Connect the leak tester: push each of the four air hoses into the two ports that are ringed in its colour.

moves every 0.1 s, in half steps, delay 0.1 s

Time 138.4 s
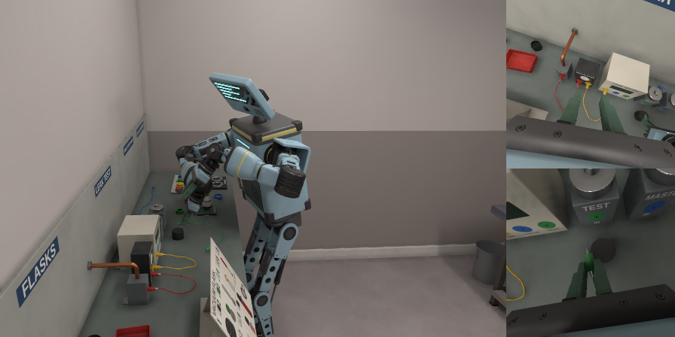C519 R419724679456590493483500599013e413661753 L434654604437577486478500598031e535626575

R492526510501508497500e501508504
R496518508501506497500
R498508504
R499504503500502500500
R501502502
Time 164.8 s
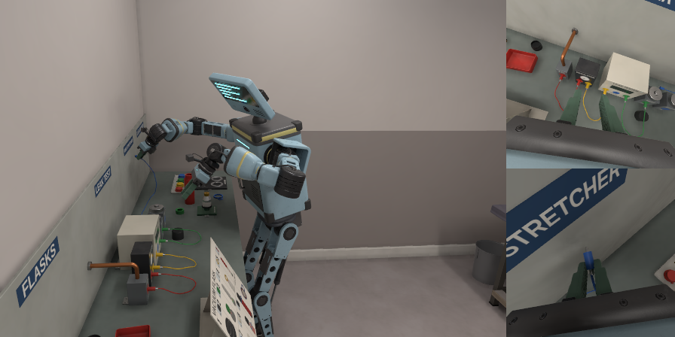C519 R344668769440575526539500592013e418634820 L434654604438577486478500598031e535627575

R501428417503482508500
R501426417503482508500
R503426418501482509500
R501426417501482509500e482464449
R501424417501482509500e485460445
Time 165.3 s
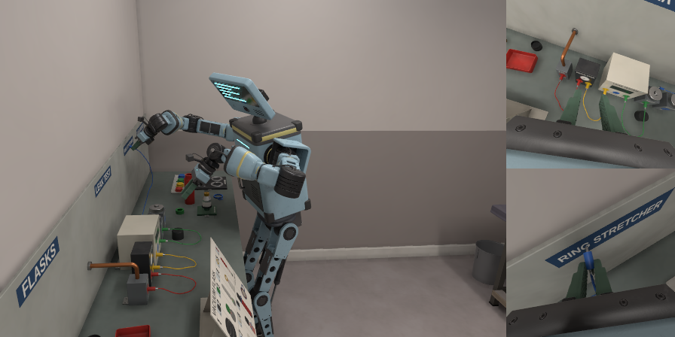C519 R344647747430569516522500597013e412628807 L434654604437577486478500598031e535626575

R500426418501482509500e488464443
R503426418501482509500e491466444
R503426418501482509500e492464442
R502424424501482509500e496464445
R502420428498482508500e500460447
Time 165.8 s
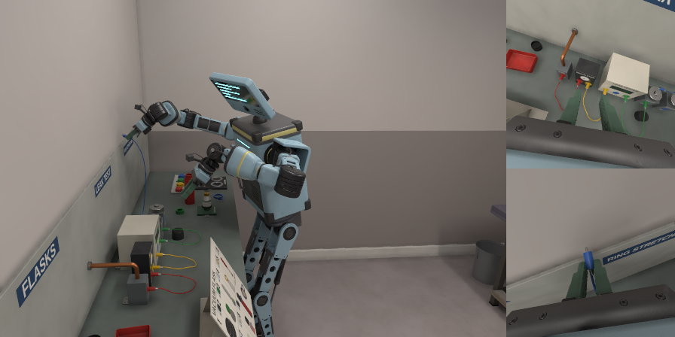C519 R345627725423563505506500600013e409617791 L434654604437577486478500598031e535626575

R504416435498484508500
R504420442500484507500
R504414449498484508500
R506412455499484506500
R507412464499484506500
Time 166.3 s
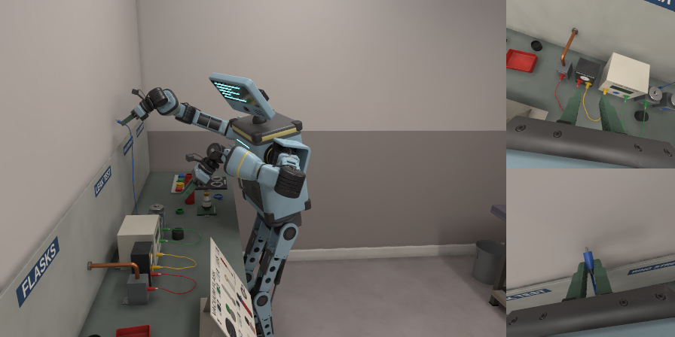C519 R346604708419558492490500600013e410607778 L434654604437577486478500598031e535626575

R509412470499482506500e518454473
R508416480498484504500
R508418487498486504500
R509424492499488503500
R509428496499488503500
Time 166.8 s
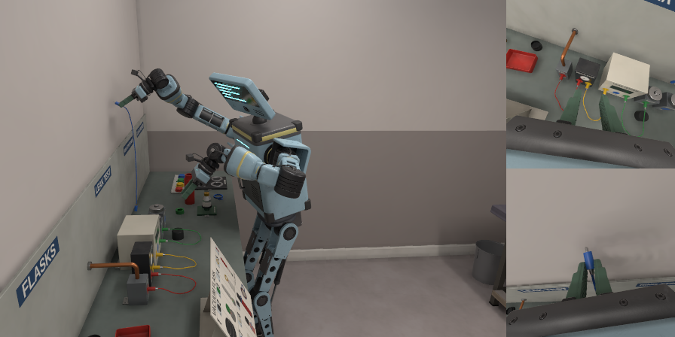C519 R348581700419554479476500597013e415596770 L434654604437577486478500598031e535626575

R508436502499490503500
R507438507499490503500
R507444510500492500500
R508452512500494500500
R508458512500494500500
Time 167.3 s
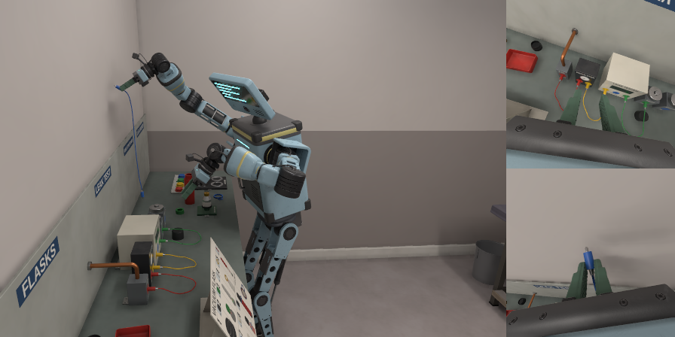C519 R350563701420553471466500594013e420588766 L434654604437577486478500598031e535626575

R507464510500494500500
R507474510500496500500
R506480508498498501500
R502486506498498501500
R501492504
